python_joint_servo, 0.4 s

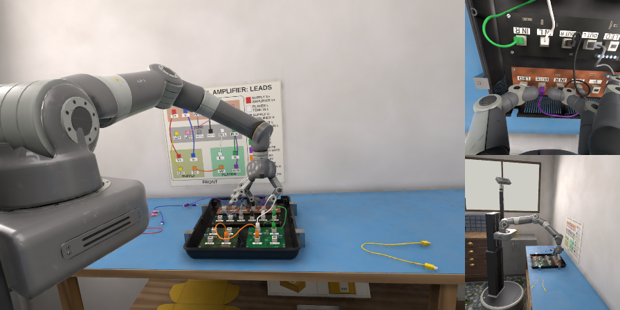R joints -22 76 -49 67 -103 -72 57, 745 -32 54, 0 1 -100, -38 93 1, 15, tips 0 -19 158, 30 122 159, 0 19 160, -30 124 157. Torso joints 885. Base. Camera -128 -424 437, 85 50 -19, 49 -87 -8
arm.servo_j([-0.389, 1.318, -0.858, 1.170, -1.792, -1.263, 1.001])
arm.gripper.move(0.015)
arm.move_thumb(0.000, -0.019, 0.158)
arm.move_index(0.030, 0.122, 0.159)
arm.move_middle(0.000, 0.019, 0.160)
arm.move_ring(-0.030, 0.124, 0.157)
torso.move(0.885)
base.move(0.000, 0.000, 0.000)

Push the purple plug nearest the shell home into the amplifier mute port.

arm.servo_j([-0.363, 1.319, -0.845, 1.126, -1.791, -1.306, 1.033])
arm.gripper.move(0.013)
arm.move_index(0.030, 0.125, 0.156)
arm.move_middle(0.000, 0.018, 0.160)
arm.move_ring(-0.030, 0.125, 0.157)
